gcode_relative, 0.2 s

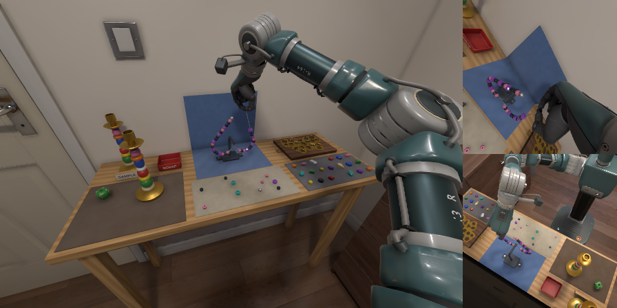R 639 -242 214, -2 -29 -96, 97 23 -9, 1, tips 18 34 107, 19 56 108, 6 45 65, -10 42 57, -22 41 52. Base. Head -18 33. Camera 138 -30 402, 79 -25 -55, -30 -95 0

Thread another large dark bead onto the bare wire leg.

G91 G1 X0.0 Y-0.7 Z-3.4 A0.0 B0.0 C0.0 S0.0
